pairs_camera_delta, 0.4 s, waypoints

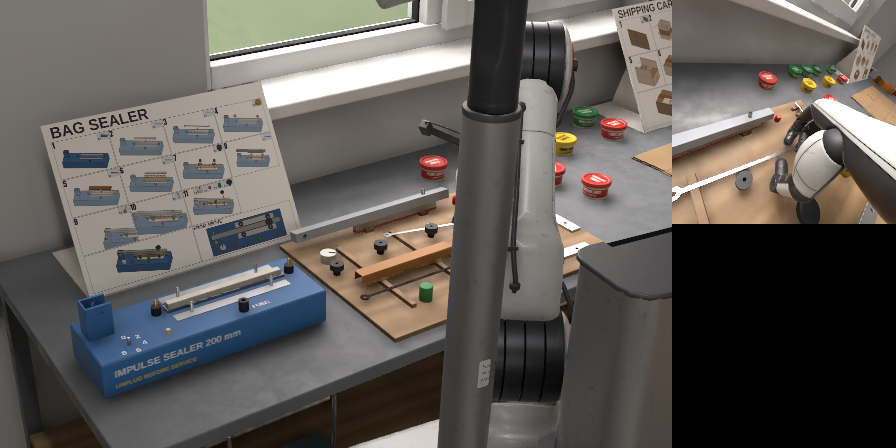R 244 -13 1874, -19 84 51, 38 -41 83, 15, tips 24 41 155, 24 92 157, 9 62 105, -14 57 94, -30 55 85. Base. Camera 887, 1 -88 -47

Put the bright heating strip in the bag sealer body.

position x=-19 y=-8 z=-10 rotation rx=+1.0 ry=-17.1 rz=-11.4 grip=-9 thumb thumb_x=+1 thumb_y=+7 thumb_z=+0 index index_x=+1 index_y=-8 index_z=+0 middle middle_x=-1 middle_y=+0 middle_z=+0 ring ring_x=+0 ring_y=+0 ring_z=+0 little little_x=+0 little_y=+0 little_z=+0 | base forward=+0 left=+0 turn_left=+0.0
